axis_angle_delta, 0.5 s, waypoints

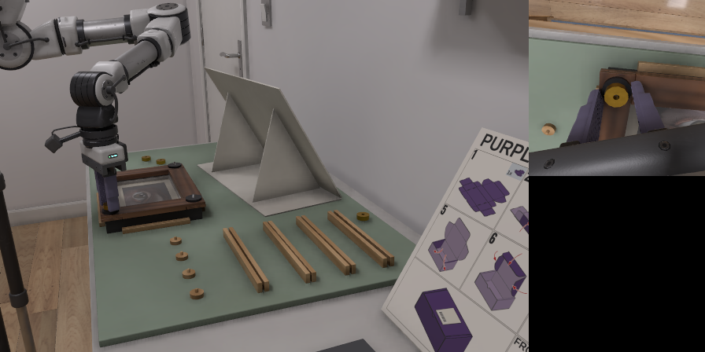R 407 -324 74, 0 0 -100, -33 95 0, 33. Base. Camera 409 -1378 456, 28 91 -32, 95 -30 -4

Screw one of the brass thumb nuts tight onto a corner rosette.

position: 0.0 0.0 0.0; rotation: 0.02 0.00 -1.00 26.9; gripper: 2.0
base: 0.0 0.0 0.0
